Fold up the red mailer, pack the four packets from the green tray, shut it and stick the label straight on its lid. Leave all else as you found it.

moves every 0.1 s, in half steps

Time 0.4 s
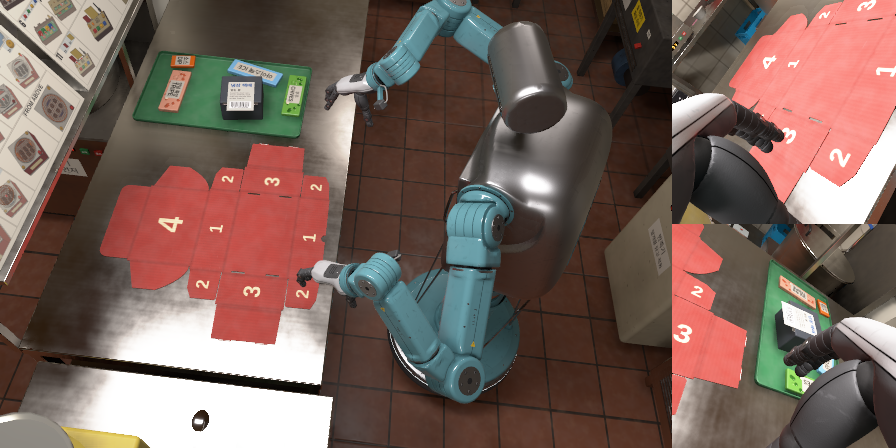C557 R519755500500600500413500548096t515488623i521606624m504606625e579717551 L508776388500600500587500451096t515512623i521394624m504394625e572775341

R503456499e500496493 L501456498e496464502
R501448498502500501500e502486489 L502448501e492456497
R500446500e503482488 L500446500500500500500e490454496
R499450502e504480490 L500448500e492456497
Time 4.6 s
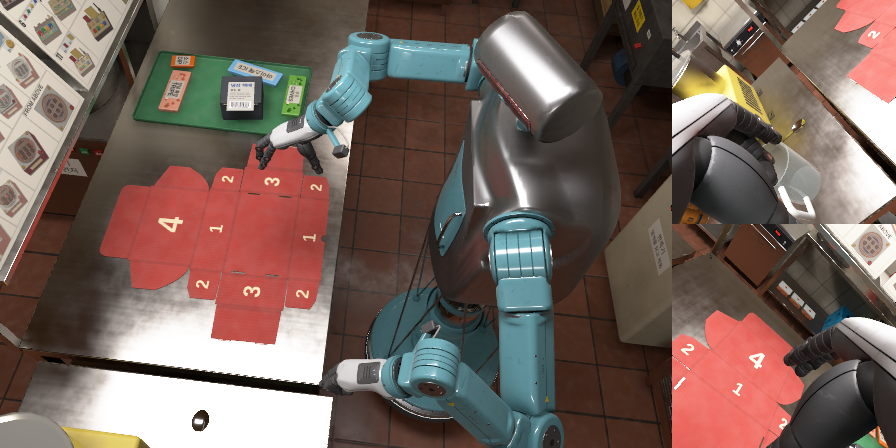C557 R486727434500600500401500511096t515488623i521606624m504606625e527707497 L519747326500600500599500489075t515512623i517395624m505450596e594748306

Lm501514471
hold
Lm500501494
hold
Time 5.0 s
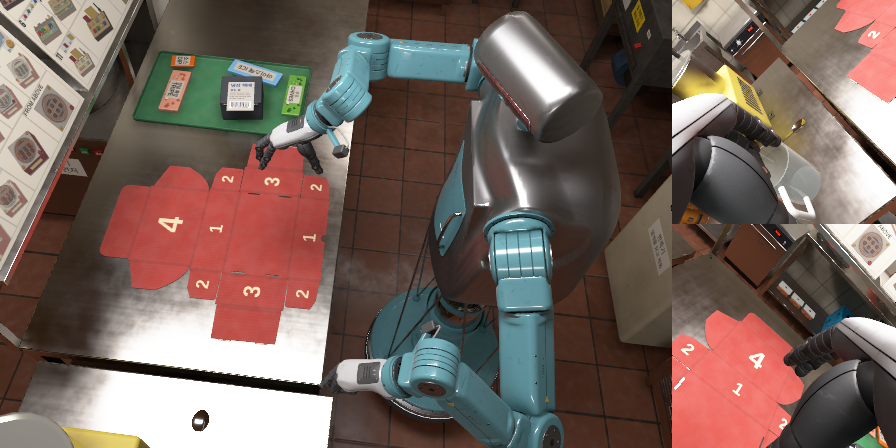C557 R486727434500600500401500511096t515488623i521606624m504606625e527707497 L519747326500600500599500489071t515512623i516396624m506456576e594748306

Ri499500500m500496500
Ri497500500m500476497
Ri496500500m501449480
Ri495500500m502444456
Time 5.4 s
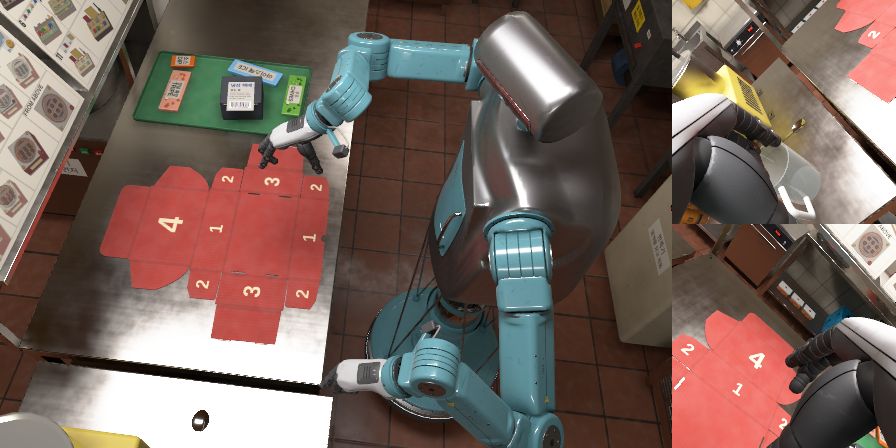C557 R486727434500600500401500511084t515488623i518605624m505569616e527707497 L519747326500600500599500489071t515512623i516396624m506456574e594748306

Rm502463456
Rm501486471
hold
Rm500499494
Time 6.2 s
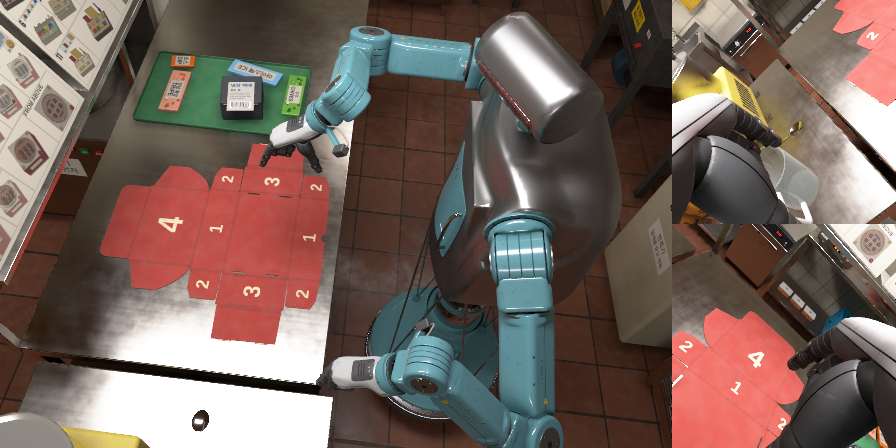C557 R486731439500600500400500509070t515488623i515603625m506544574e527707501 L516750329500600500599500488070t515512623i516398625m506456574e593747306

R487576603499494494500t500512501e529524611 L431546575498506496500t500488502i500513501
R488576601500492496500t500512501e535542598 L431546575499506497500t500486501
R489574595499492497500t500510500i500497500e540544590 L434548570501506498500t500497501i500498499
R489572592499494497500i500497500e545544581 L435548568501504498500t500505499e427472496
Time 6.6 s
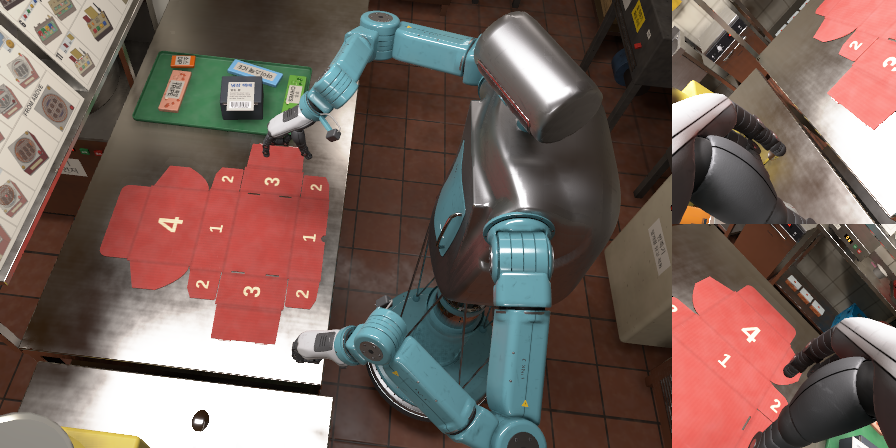C557 R483747460503600500400503504051t515503627i515594626m506544574e534714522 L502760344504600499599496484054t515500626i515406626m506456574e581738301

R489572595499494497500i499497500e551548573 L434548570501504498500t500503498i500501499e418514521
R488574597500492496500t500497498i500497500 L432548570500504500500t500499499i500503499e414544545
R487574598500492496500i500500499 L430548572500506500500e416556561
R488572597499492497500t500505500i500494500m500500499 L431546575501506498500t500496500i500502500
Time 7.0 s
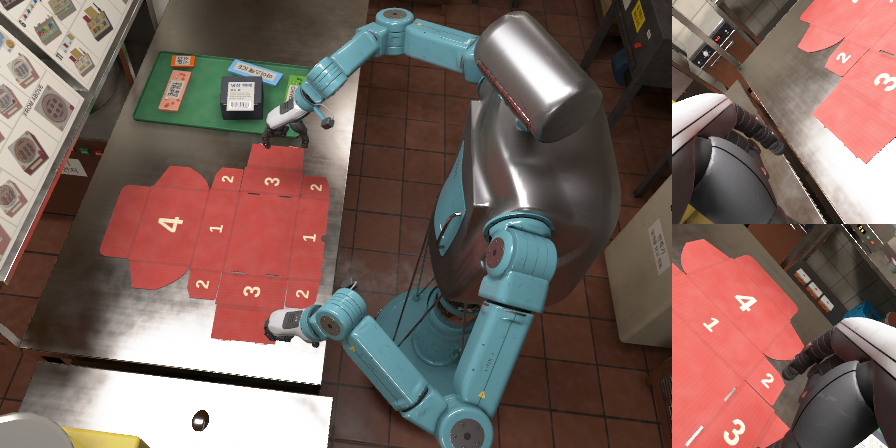C557 R481762480506600500400506499051t515502625i515591625m506544574e545722537 L487771359505600499598495480055t515501624i515408625m506456574e564744309

R488574597499494497500t500501500i500500499m500499500 L431548575499506497500i500504500
R487574598501494498500t500506500i500494500 L431548575498506499500t500485501i500516501m500500498
R485574597501492498500t500498500i500502500m500500501 L432548573498506499500t500499500i499500500m500501500
R484574592499492497500 L432548570501506498500t500496500i500502500m500501500
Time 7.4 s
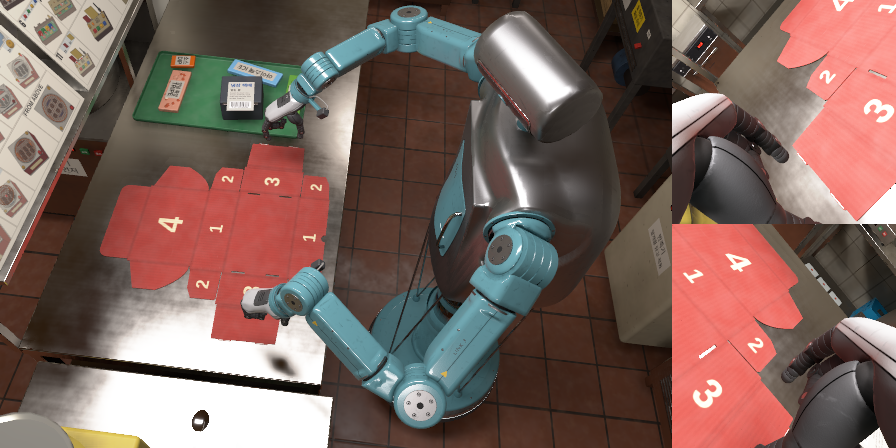C557 R478778501508600501401508493046t515505625i515588625m506543574e556727546 L473781375508600498597492476043t515494625i515415626m506457573e549752325

R469574578i500503500 L425552559501504498500t500504499i500492499m500500501
R451572561501496498500t500499500 L417558544500502500500
R429572538 L408564529i500496500
R415568517 L407564516
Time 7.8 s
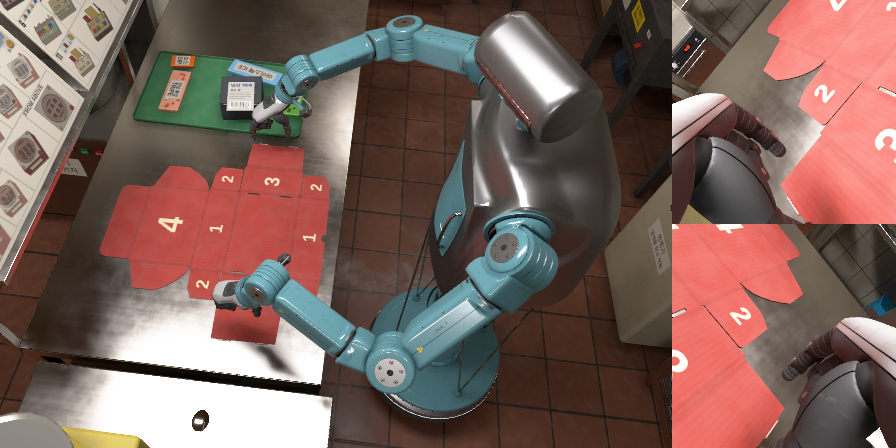C557 R466794512509600501401509491049t515503625i515590625m506544575e554732542 L455793383509600498596491475048t515496624i515410625m506456574e538754340

R438544503 L437544505
hold
R498498499
L501500498
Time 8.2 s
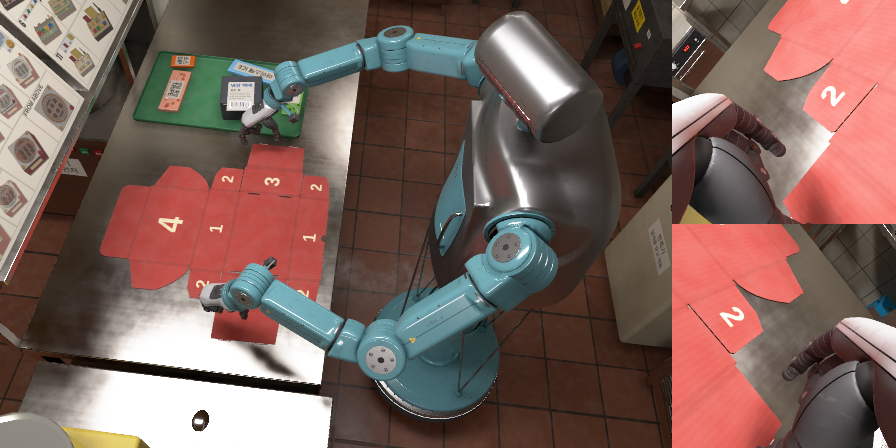C557 R461797513509600501401509491049t515503625i515590625m506544575e549734535 L450797384508600498596491475049t515496624i515409625m506456574e534753346

L498502499500500500500
R498502499
R496512500 L496510500
R488532500 L488532500
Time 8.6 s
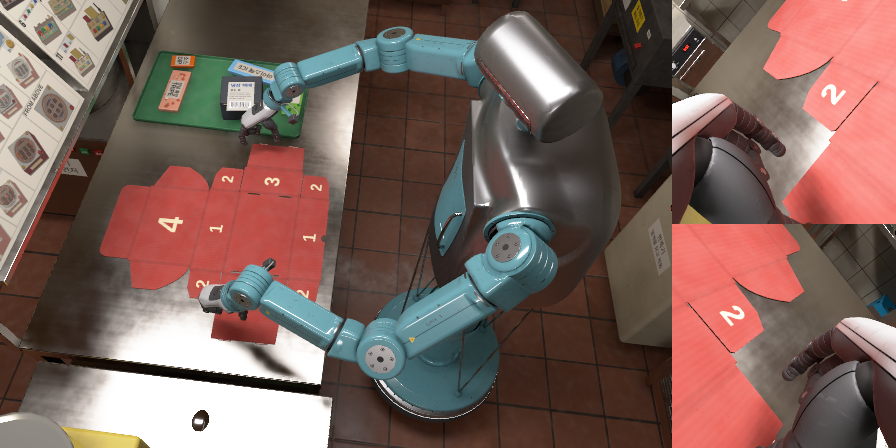C557 R460799513509600501401509491049t515503625i515590625m506544575e548734535 L449799383508600498596491475049t515496624i515409625m506456574e534753347

R482548498 L481548500
R483550496 L483550501
R489540498 L488540500
R496530500 L496530500
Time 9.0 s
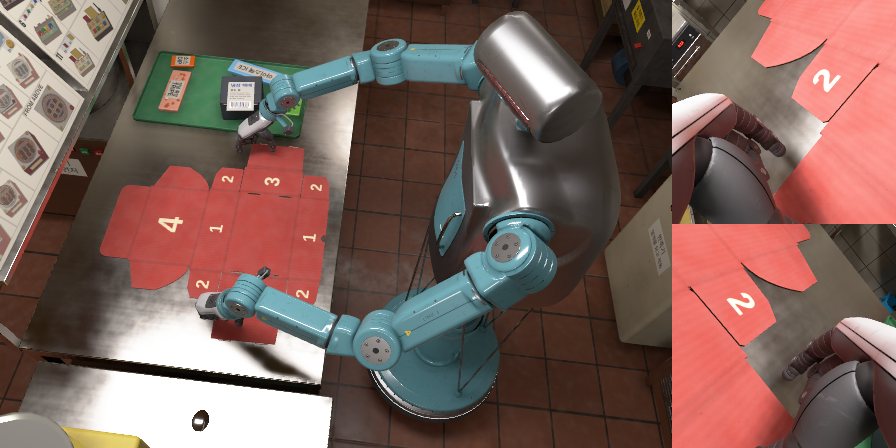C557 R457809512509600501401509491049t515503625i515590625m506544575e545738528 L446808383509600498596491475049t515496624i515409625m506456574e532754351

R499520502 L498520499
R500510500
R502506501500500500500
Re498494503
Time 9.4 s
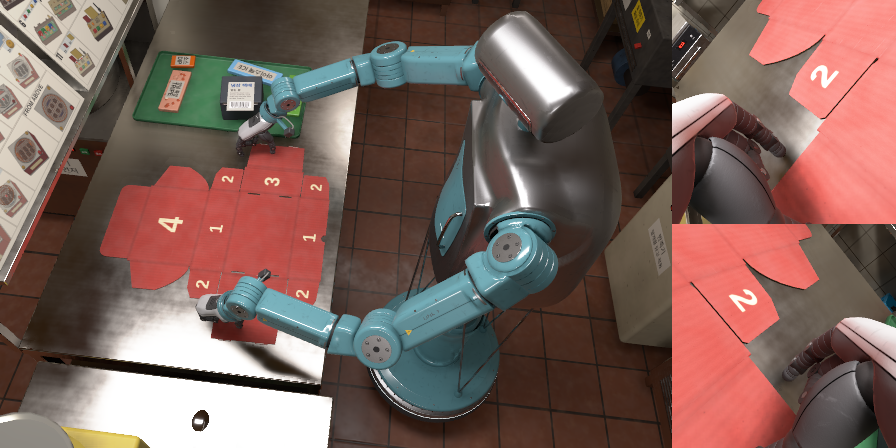C557 R457810512508600501401508491048t515503625i515590625m506544575e545739527 L446810383508600498596492475048t515496624i515410625m506456574e532754352

hold
hold
R510504499 L510504499
R523502498 L523502498
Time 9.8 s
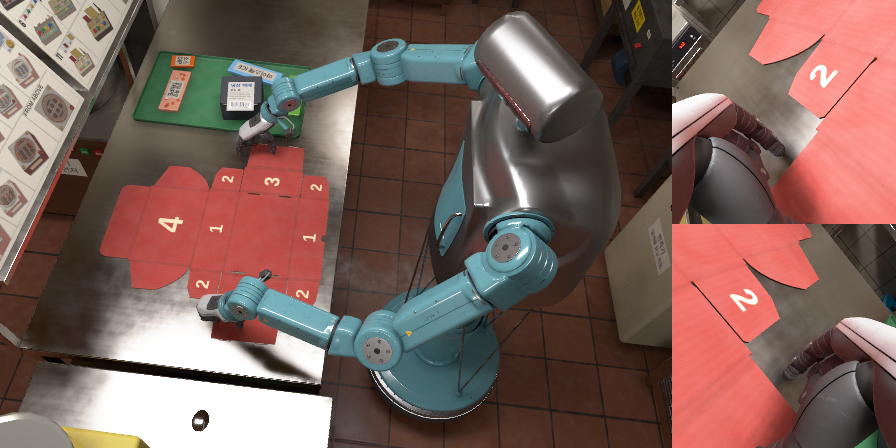C557 R458810512508600501401508491049t515503625i515592625m506544575e545738528 L447810383508600498596492475049t515496624i515408625m506456574e533755351

R537502495 L535500494
R549502491 L545500489
R562502485499502497500 L556500486501502498500
R574502481 L564500481i500502500
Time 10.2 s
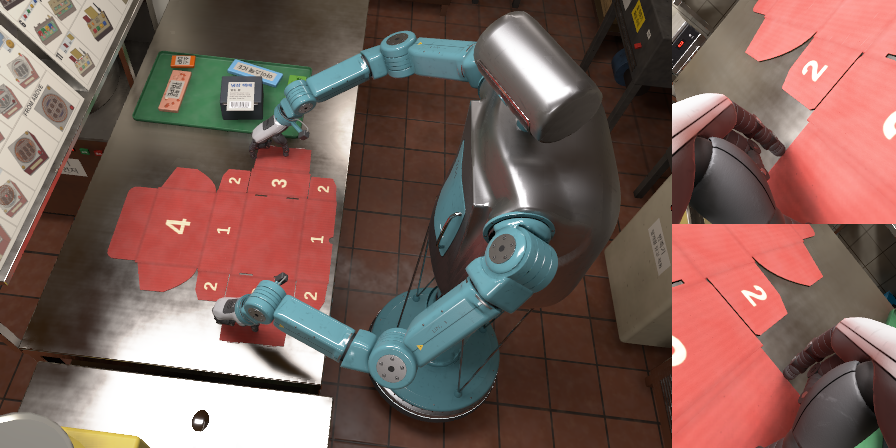C557 R469810510508600501401508492049t515503625i515592625m506544575e552739536 L457810381508600498596492474049t515496624i515409625m506456574e540759344

R579502480i500497501 L568500479500502500500
R581502478501502498500 L568500479498502499500
R578502478 L568502479
R574502481499502497500i501497500 L564502481501502498500
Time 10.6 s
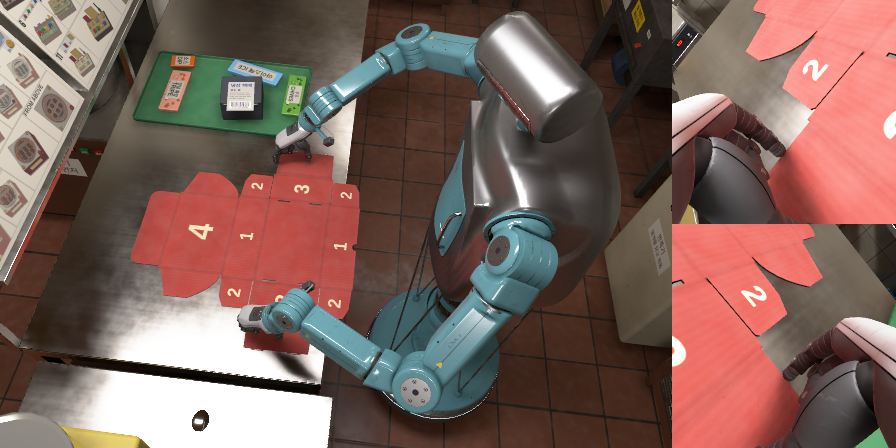C557 R485810505508600501401508493049t515503625i515591626m506544575e563740545 L472810377508600497596492473048t515496624i515410625m506456574e551762334

R548502488i501497500 L541500488
R520502494 L515500495
hold
Li500499500
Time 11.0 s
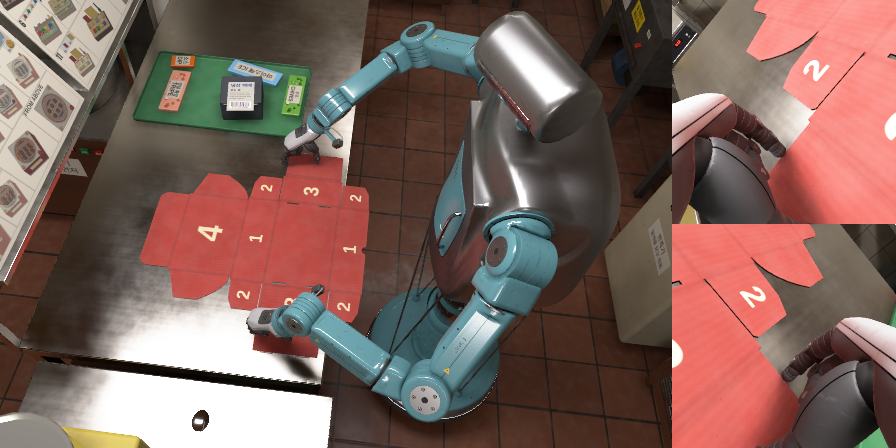C557 R489810504508600501401508493048t515503625i515589626m506544575e566740547 L475810376508600498596492472048t515496624i515410625m506456574e555762330

Li500499500
B495500500
R500502500500500500500i500499500 B484500500
B471500500
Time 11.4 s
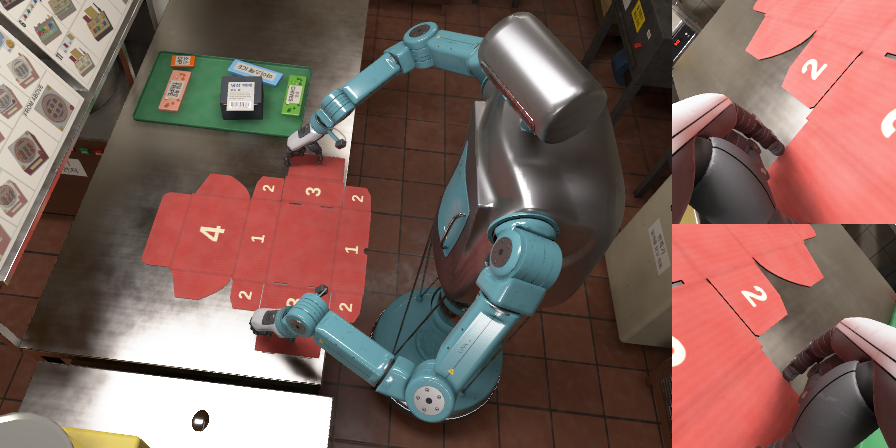C557 R493810504508600500401508493049t515503625i515591625m506544575e569740547 L479810375508600498596491472050t515496624i515408625m506456574e558762330

B464500500
Li501503500 B469500500
B484500500
Ri501500500 Li500501500
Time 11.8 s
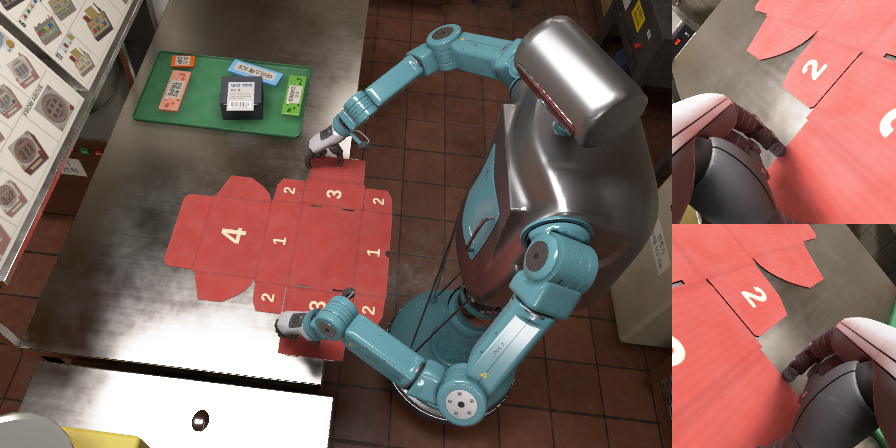C557 R505810503508600501401508493048t515503625i515589625m506544575e582740545 L491809374508600498596492472048t515496624i516411625m506456574e571762328

Ri500501500
hold
Li500497500
hold
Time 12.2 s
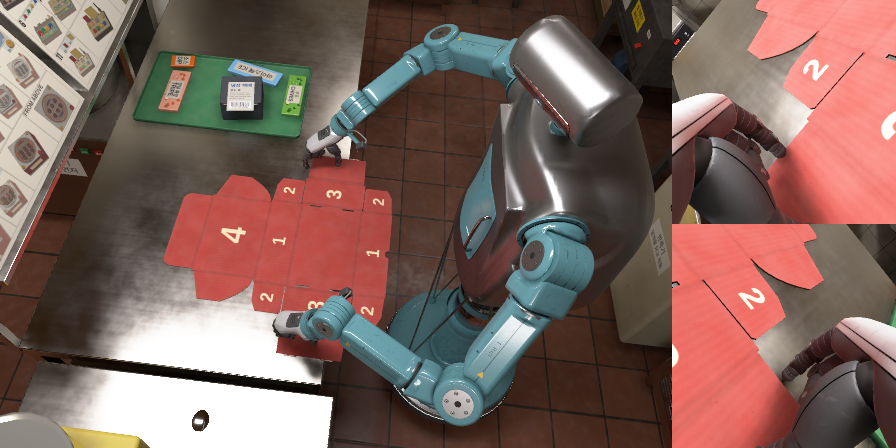C557 R504810503508600501401508493048t515503625i515590625m506544575e581740546 L490809374508600498596492472048t515496624i515411625m506456574e570762328

Ri500501500 Li500497500
hold
hold
R500500500i500502500 L500500500
R497488501 L494496501t500498498i500504494
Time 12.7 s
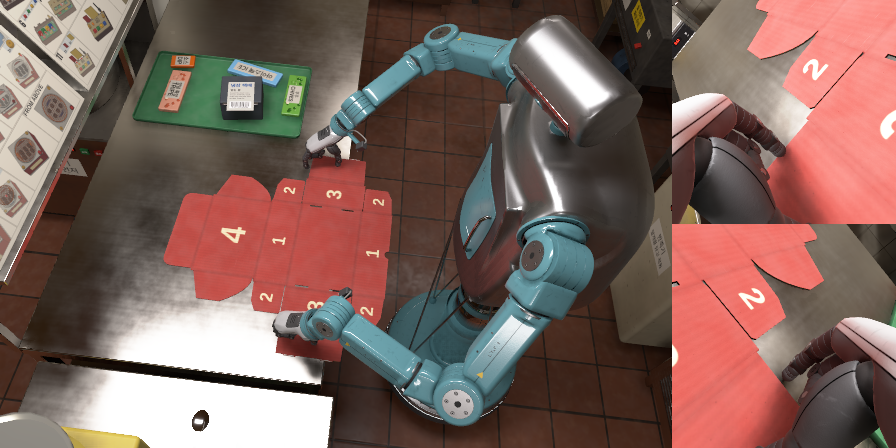C557 R504810503508600501401508493048t515503625i515590626m506544575e581740546 L490809374508600498596492472049t515496624i515410625m506456574e570762328

R492458502500502500500 L481486504500502500500t500495493i500505493
R490440486500492500500i500499500 L470470509500508500500t500495492i500505492
R493452451499468502500i500499500 L473452513502516501500i500504492
R496472417497446501500 L477454518504528505500t500495491i500504492
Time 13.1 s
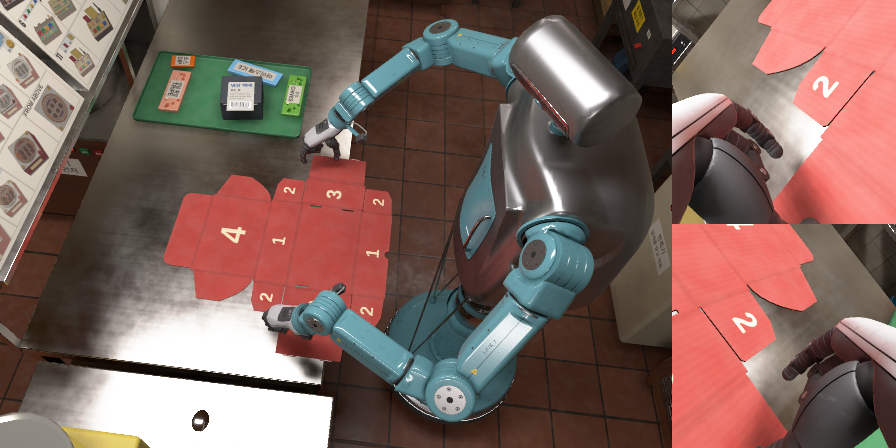C557 R502800498508600501402508484049t515503625i515591626m506544575e579737546 L485804376508600498594492467040t516491617i515416617m506456574e565759330

R497486396496432502500 L471480527507544507500t500496497i500502500
R497494389497426505500 L466506535507554507500t500490497i501507500m500500498
R497498389495426504500 L462516537509558508500t500499497i500500499m500500501
R497498389496426502500 L461516539510558511500t500495498i501506496m500500499
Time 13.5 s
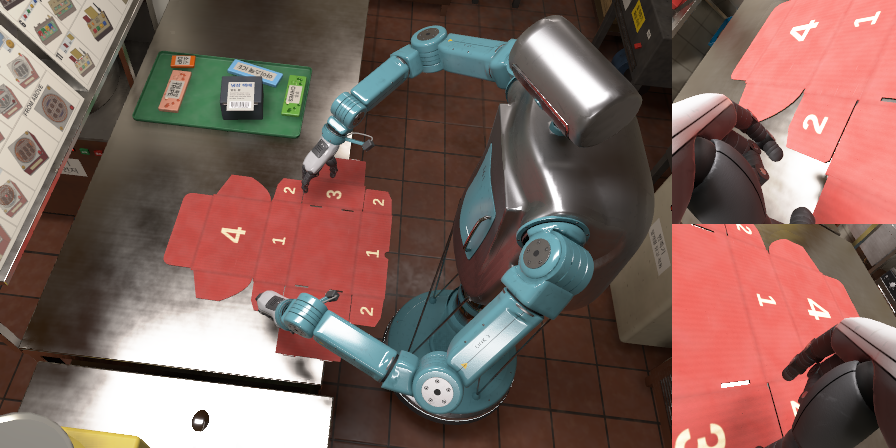C557 R502799476505600502422505437049t515503625i515591626m506544575e570737539 L479802383503600501576499435029t516483612i516422614m506456573e558756333

R498496387497424505500e440498438 L462516537510558511500t500492498i501509496m500500497
R499496390497426505500 L463516536508558510500t499503499i499498498m500500501
R498498399495430504500 L464514534506556509500m500500501
R497506408496436502500 L468514532507550507500t500507499
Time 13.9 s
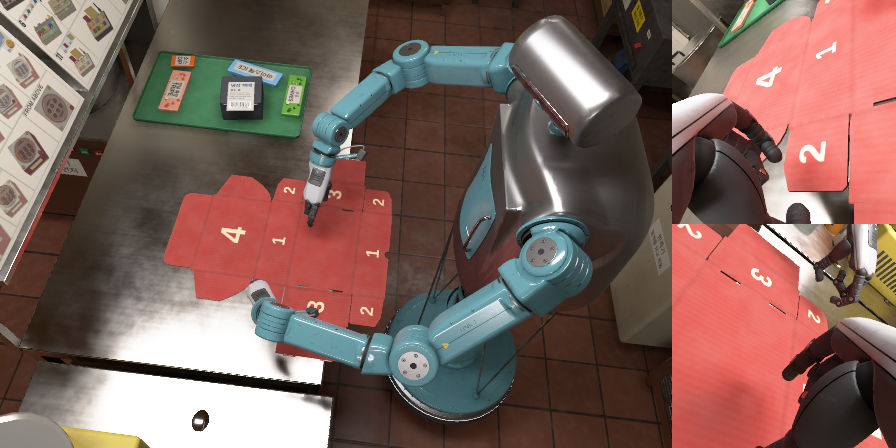C557 R501798453501600501465502406049t515503625i515591626m506544575e558738524 L470806391498600508543508410029t515484610i516423610m506457574e547752345

R500536433498456503500 L482508521504530505500
R500568462499476502500
R502570485500490500500
R500550496
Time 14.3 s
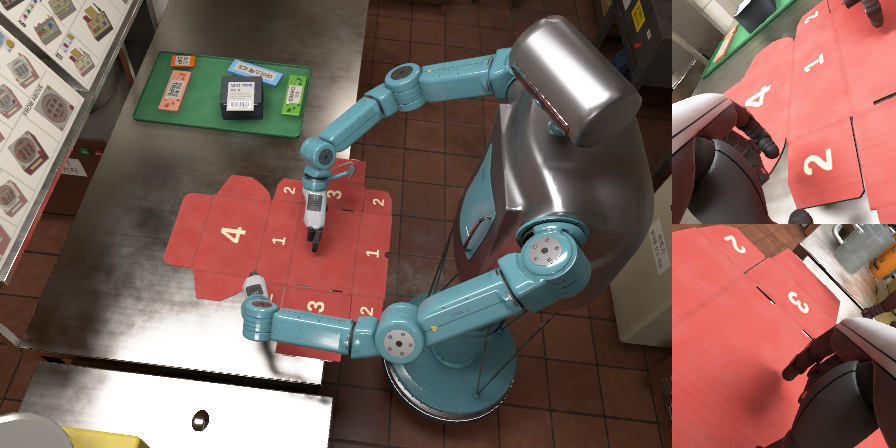C557 R501809443501600500487500401049t515503625i515591626m506544575e555744510 L468806393497599510531510405034t515487609i515420610m506456574e542748352

R499528502 L499502497500500500500
R501518506502500501500
hold
L497502501
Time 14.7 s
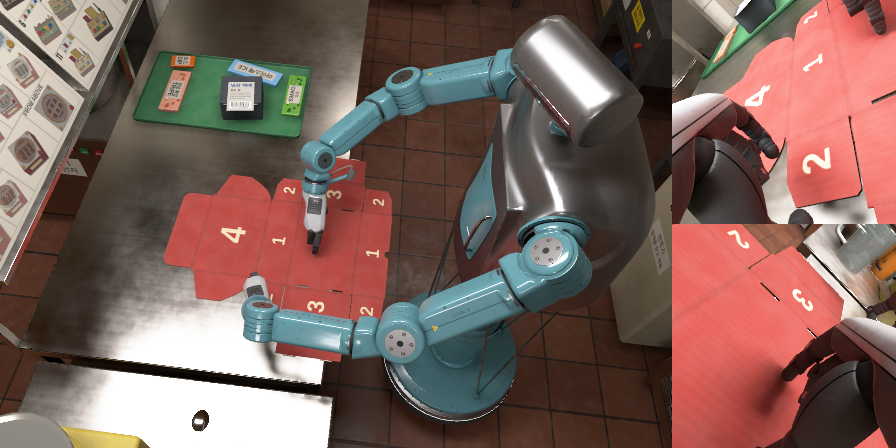C557 R501810442500600499487500401049t516502625i516589626m506544575e555745509 L468807393497599510530511405034t515487609i515420610m506456574e542748352

hold
Rt499502500
Ri499502500
L496502500
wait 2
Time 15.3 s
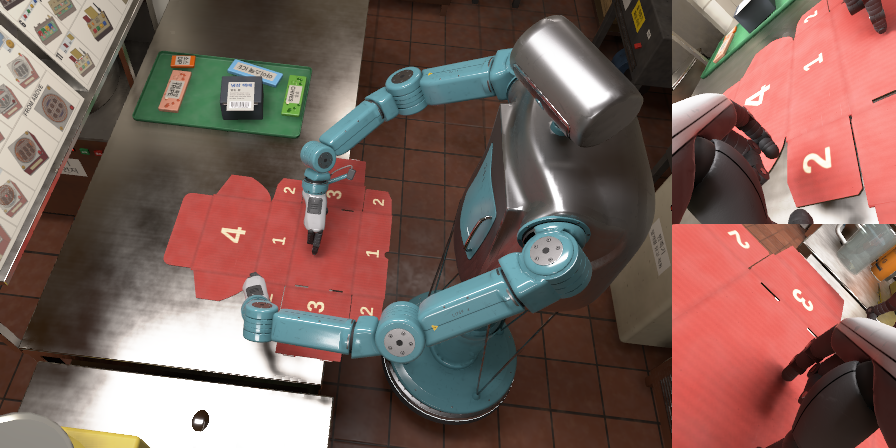C557 R501810443500600499487499401049t516503624i515590626m506544575e555745510 L468807393497599510530511405034t515487609i515420610m506456574e541747353

L497502501
Ri499502499
hold
L498508503
Rt498502500 L499522509
Ri498502500 L500534512
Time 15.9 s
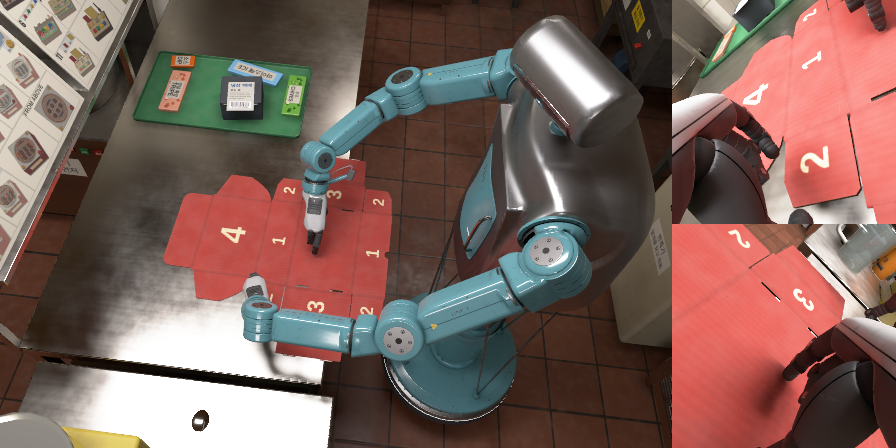C557 R501810443500600500487500401049t515503624i515590625m506544575e555745509 L468809394497599510531511405034t515487609i515420610m506456574e541748354

L500538512
Rt499503500 L500528514
L499514516
L500504514
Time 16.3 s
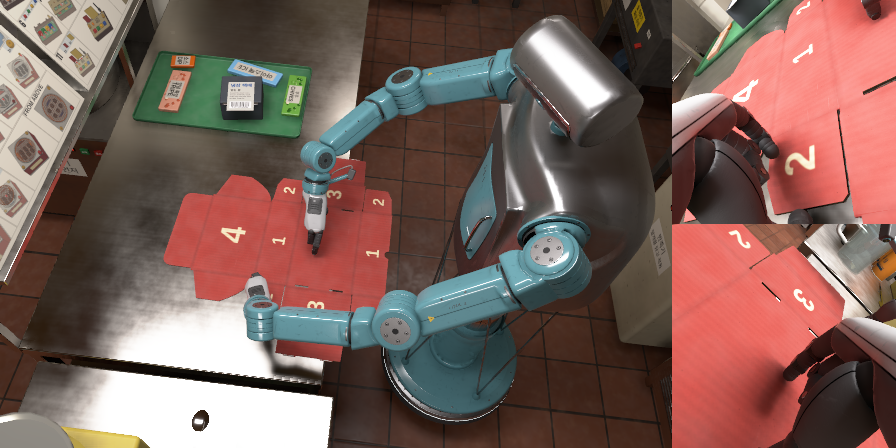C557 R501810443500600500488500401049t515503624i514591625m506544575e555745509 L468814397497599510530511405034t515487609i515420610m506456574e540747359

Ri500501501 L501500513
L502494508
L500486507
L500478507
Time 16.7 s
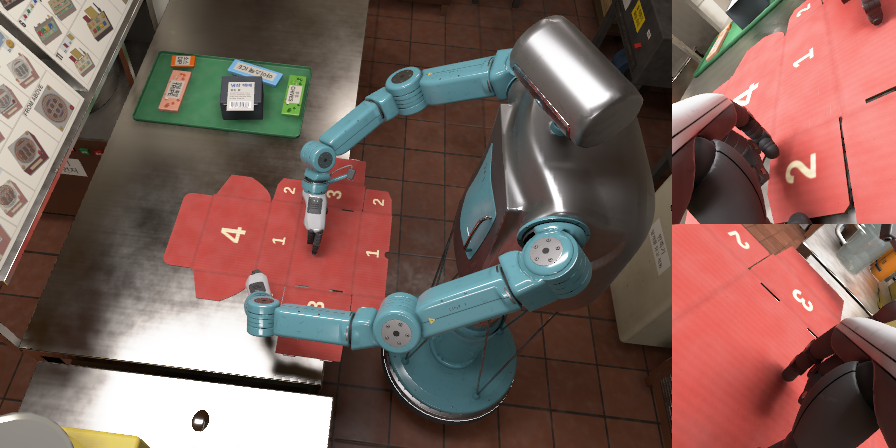C557 R501810443500600499488499401049t515503624i515590626m506544575e555745510 L468812398497599510530510405035t514488610i515420610m506456574e541748358

Ri500502500 L501472510
Rt500506501i500497500m500500498 L500468514t503498499
Rt500511500i500493500m500500497 L502464520
Rt500514500i500489500m500500497 L503462525
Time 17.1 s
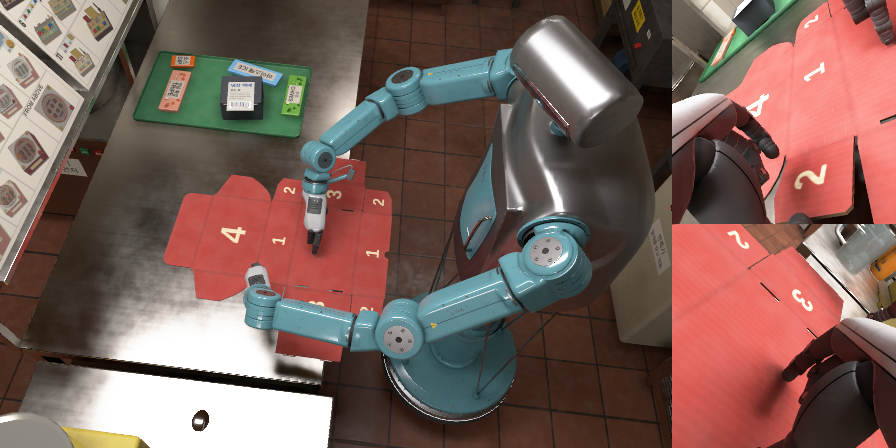C557 R501810442500600499487499401049t515503624i515590626m506544573e555745510 L469805400496599510530510405035t514488610i515420610m506456574e542749355

Rt500513500m500500497 L503466528
Rt500509500i500493500m500500497 L500488507506500502500t503497499
Rt500504500i500496500m500500497 L497520472514500504500
Rt500501500i501498500m500500497 L495548456518500505500t503498499
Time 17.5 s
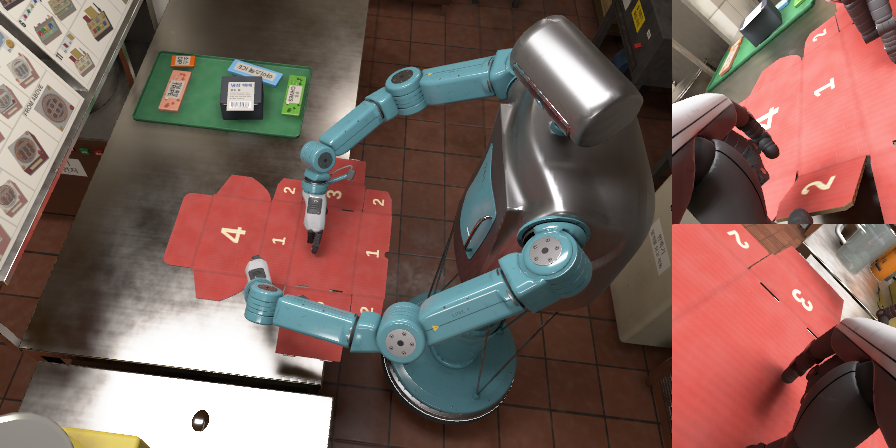C557 R501810442500600499487499401042t515508624i515588626m506544570e555745509 L469802400495599514530515406033t516486609i515420610m506456574e543750353

Rt500499500i501499500m500500497 L495560471518500505500t501500500
Ri501500500 L499552502512500503500t499501500
Rt500498500i500501500m500500501 L502528530t498501501
Ri500502500m500500502 L502496542497496501500
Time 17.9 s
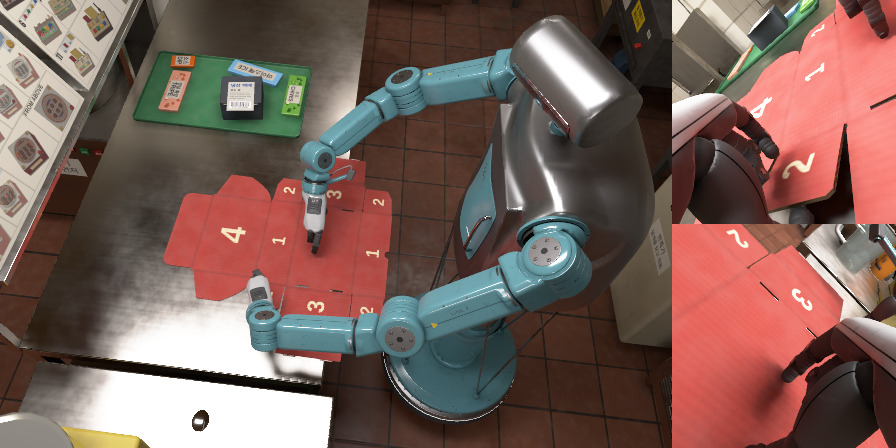C557 R501810442500600500487500401043t516508624i515588625m506544567e555745509 L469812400493597523529524408033t516486609i515420610m506456574e543750357

Rm500500503 L502468542492492497500
Rt500497500m500500503 L499454542490486496500
L500454552492480497500
Rm500500502 L499462561495472497500
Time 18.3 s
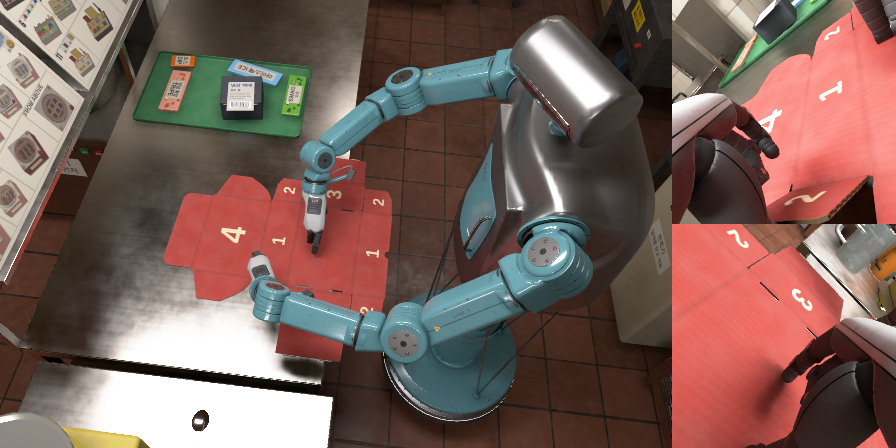C557 R501810442500600499487499401043t516508624i515588625m506544571e555745509 L469804409493598517539518410034t515487610i515420610m506456574e545753355

Rm500500502 L500474567498468499500
L500496567500462500500e509514515
Ri500503500 L498520563500454500500t500500499e513522527
L494540553503454499500
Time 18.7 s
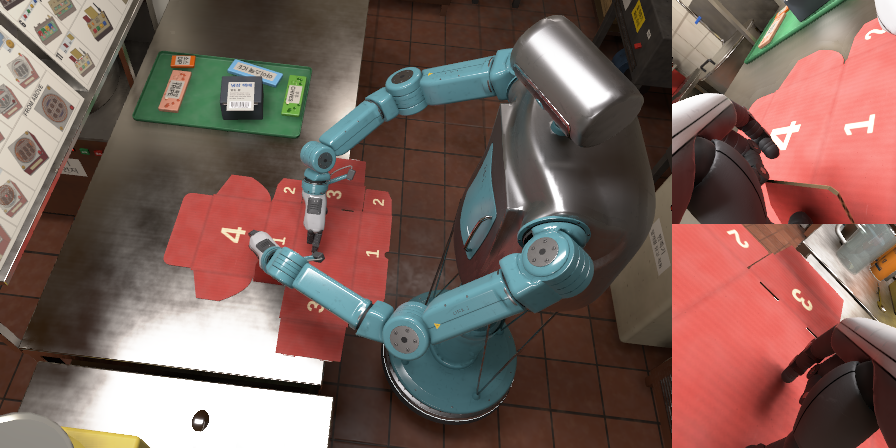C557 R501810442500600499487499401043t516508624i515588625m506544572e555745509 L469802422489599513562517423035t515487610i515420610m506456574e548757358

L496550540503460499500t501499499
L497542524500472500500
L499524509
hold
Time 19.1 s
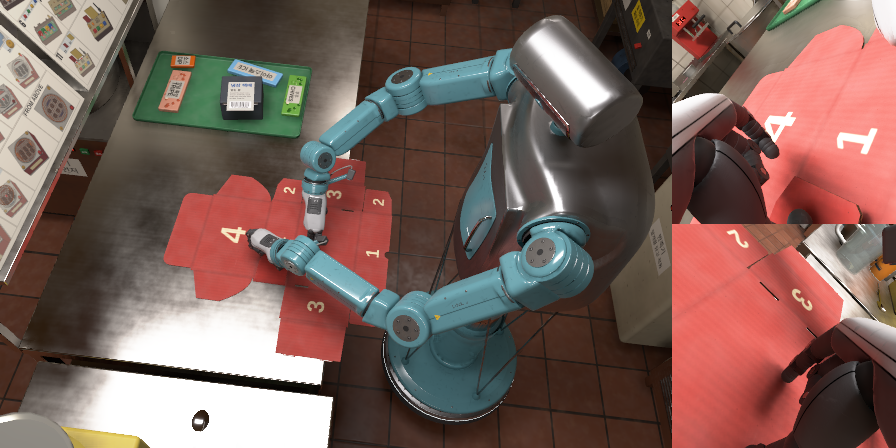C557 R501810442500600499487499401043t516508624i515588625m506544572e555745509 L468810428487598511576517438034t515486609i515420610m506456574e551761365

Rt500496500
hold
Rm500500501 Lt500500501
hold
L499482494500508500500
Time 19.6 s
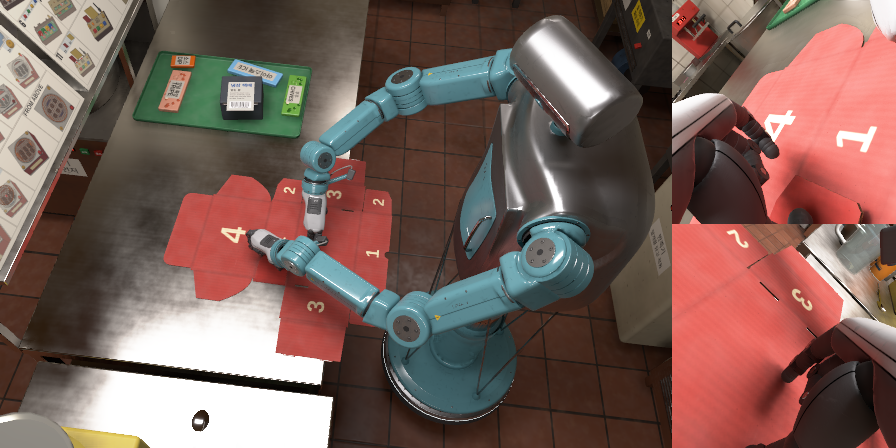C557 R501810442500600499487499401043t516508624i515588625m506544573e555745509 L468810428486598511576517438033t516486609i515420610m506456574e551761365

L501446484500522500500
L499418471498532499500t500501500
L499410461498536496500
L519422460498524496500
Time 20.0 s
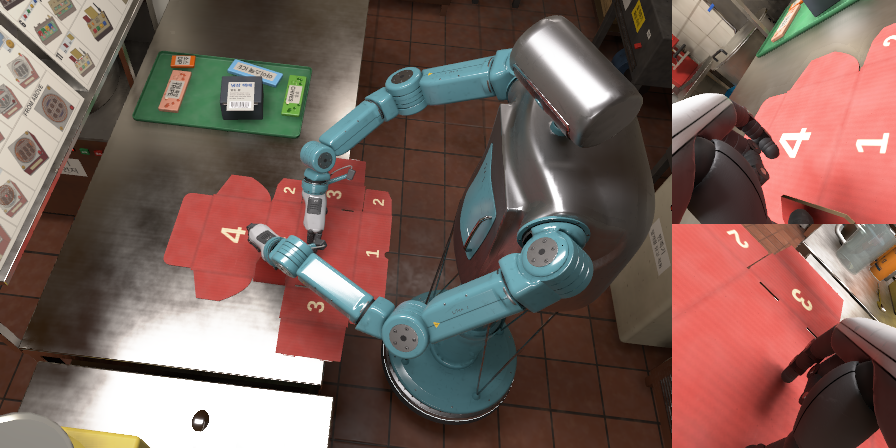C557 R501810442500600499487499401043t516508624i515588625m506544573e555745509 L469795422489599512563516424034t515487609i515420610m506456574e546755357

L556444464501506498500
L589468469502490501500
L605480470503482502500
L611486471505480503500
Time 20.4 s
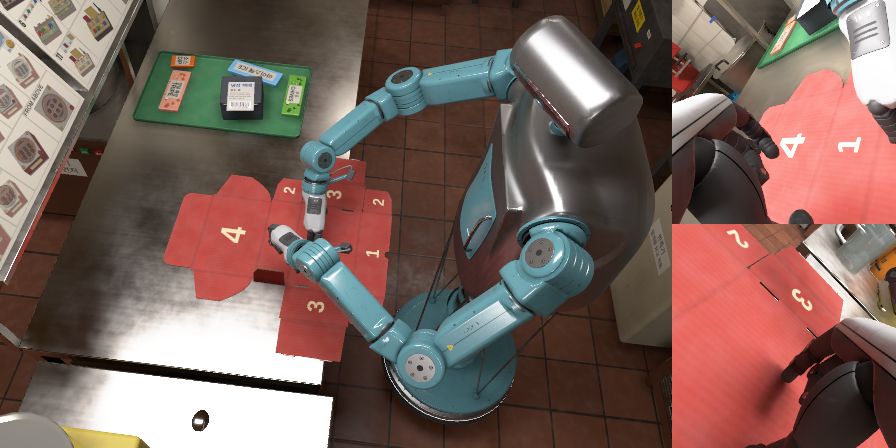C557 R501810442500600499487499401043t516508624i515588625m506544573e555745509 L485786415488598513565517426034t515487609i515420610m506456574e556759342

L614490473505480503500
L613500479507480504500
L611516490510482506500
L609532501511486509500
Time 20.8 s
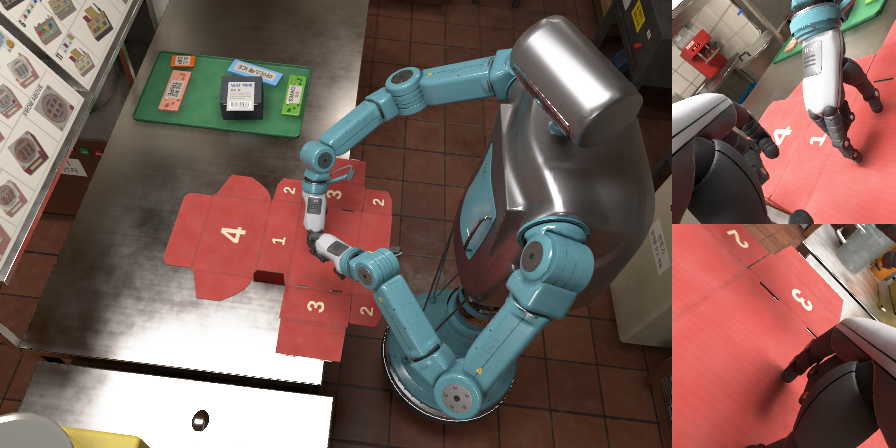C557 R501810442500600499487499401043t516508624i515588625m506544573e555745509 L509786411482597516573524436034t515487609i515420610m506456574e575766331

L607544507510490514500
L605552510512492515500
L606554513512492515500
L595556511512492515500
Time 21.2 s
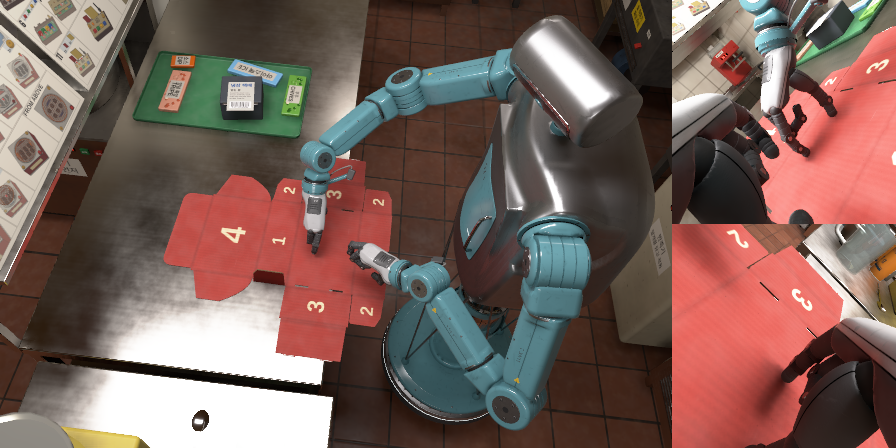C557 R501810442500600499487499401043t516508624i515588625m506544573e555745509 L532796413470593522574537444034t515487609i515420610m506456574e604771329

L575564510512494515500
L544574505509496513500
L515582502507498512500
L487566501505500508500
